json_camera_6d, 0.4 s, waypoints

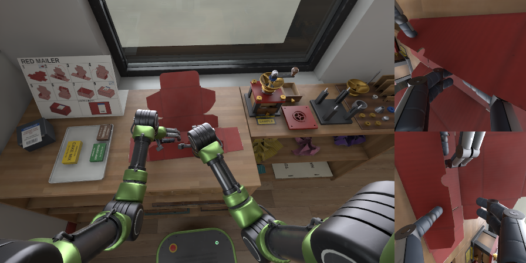R 1 27 858, -9 -26 96, -8 -96 -27, 63, tips 0 -42 146, 12 37 147, -12 38 147. L -109 35 926, 60 23 76, -77 41 49, 15, tips 0 13 142, 12 -20 146, -12 -20 147. Base. Camera 819, 0 -54 -84
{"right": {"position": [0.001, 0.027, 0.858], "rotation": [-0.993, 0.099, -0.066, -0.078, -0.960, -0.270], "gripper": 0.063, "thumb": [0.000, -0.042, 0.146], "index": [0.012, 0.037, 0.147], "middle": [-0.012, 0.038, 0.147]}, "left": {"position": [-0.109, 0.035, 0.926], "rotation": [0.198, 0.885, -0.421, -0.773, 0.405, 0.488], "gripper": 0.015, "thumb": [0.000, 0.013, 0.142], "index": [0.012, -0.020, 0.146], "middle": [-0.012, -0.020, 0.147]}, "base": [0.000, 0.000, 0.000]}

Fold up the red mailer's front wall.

{"right": {"position": [0.004, 0.039, 0.845], "rotation": [-0.993, 0.096, -0.066, -0.075, -0.961, -0.267], "gripper": 0.054, "thumb": [0.000, -0.037, 0.146], "index": [0.012, 0.034, 0.147], "middle": [-0.012, 0.034, 0.147]}, "left": {"position": [-0.107, 0.051, 0.939], "rotation": [0.198, 0.875, -0.441, -0.768, 0.418, 0.485], "gripper": 0.057, "thumb": [0.000, 0.053, 0.148], "index": [0.012, -0.020, 0.147], "middle": [-0.012, -0.021, 0.146]}, "base": [0.000, 0.000, 0.000]}
